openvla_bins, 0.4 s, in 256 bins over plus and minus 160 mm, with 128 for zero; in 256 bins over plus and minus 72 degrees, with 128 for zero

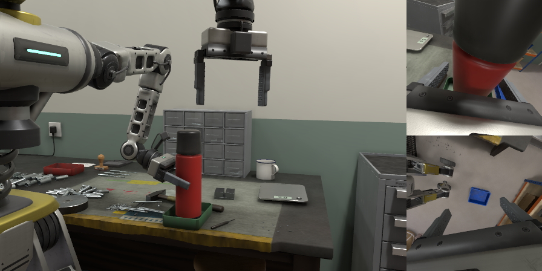R 53 -67 628, -2 99 11, 97 0 26, 110. L -32 129 999, 89 39 -25, -31 11 -94, 110. Camera 1112, 1 -99 -12

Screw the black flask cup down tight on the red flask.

128 128 128 128 128 128 255 89 111 138 128 128 128 255
